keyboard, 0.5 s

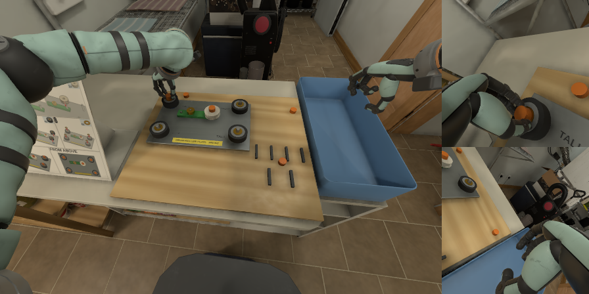R 302 261 297, 0 100 0, -22 0 98, 22, tips 13 16 90, 14 63 91, 5 37 62. L -194 369 481, 0 100 0, 89 0 -46, 17, tips 12 -23 104, 18 -54 106, 3 -52 106. Base. Head 7 42. Camera 445, -2 82 57, 100 3 0

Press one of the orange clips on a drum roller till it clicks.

R> x1 L> r3 x17 thumb 1 -17 -4 index 0 7 -3 middle 1 4 -3
